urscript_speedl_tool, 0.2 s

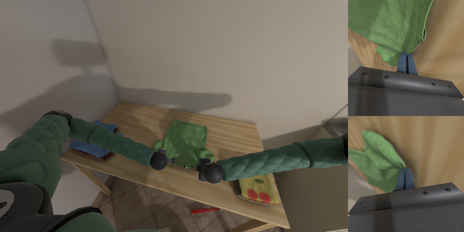R 156 727 352, -8 85 52, -14 51 -85, 2. L -88 728 418, -6 83 55, -31 51 -80, 2. Base. Camera 1555, 0 66 75, 100 0 0

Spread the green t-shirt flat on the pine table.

speedl(in_tool([0.000, 0.000, 0.000, 0.00, 0.00, 0.00]), a=5) # right
rq_move(255) # right
speedl(in_tool([0.000, 0.002, 0.002, 0.00, 0.00, 0.00]), a=5) # left
rq_move(255) # left
set_base([0.000, 0.000, 0.00])
